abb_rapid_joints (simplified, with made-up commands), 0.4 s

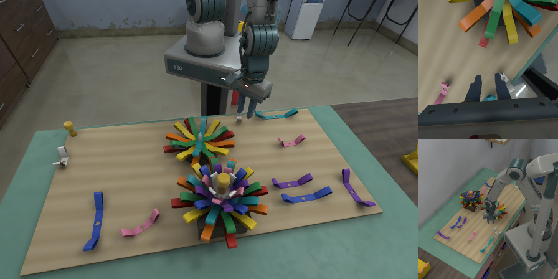R joints -51 25 -10 133 10 22 55, 323 246 99, 0 0 -100, -38 -93 0, 26. Torso joints 593. Base. Camera 866 318 545, -64 -22 -74, -36 93 4
MoveAbsJ [-51.5,24.8,-9.5,133.4,10.5,22.1,55.2], v10, fine, tool0;
g_MoveTo 25.9;
Set_torso [592.6];
Set_base [0.0,0.0,0.0];

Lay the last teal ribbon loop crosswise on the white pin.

MoveAbsJ [-66.9,26.9,-13.2,134.4,17.6,19.9,77.8], v200, fine, tool0;
Set_base [-0.2,0.0,0.0];
